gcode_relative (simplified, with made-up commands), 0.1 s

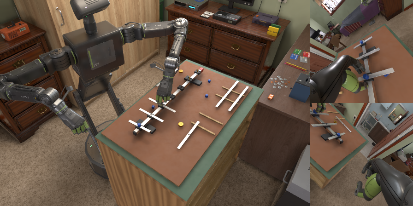R 403 -311 1011, -1 0 -100, 90 43 0, 15, tips 18 26 107, 17 68 107, 6 43 74, -10 40 66, -21 39 60. L 446 156 959, 0 0 -100, -50 87 0, 32, tips 13 -18 126, 24 -65 126, 6 -65 125, -10 -40 66, -22 -39 60. Base. Camera 1236 -467 1926, -58 42 -70, 61 79 -3

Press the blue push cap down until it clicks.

T1 G91 G1 X-0.3 Y0.1 Z0.1 A0.0 B0.0 C0.0 S15.2
T2 G91 G1 X-0.3 Y0.1 Z0.1 A0.0 B0.0 C0.0 S27.8
T2 M100 (thumb) 0.8 -2.6 -0.4
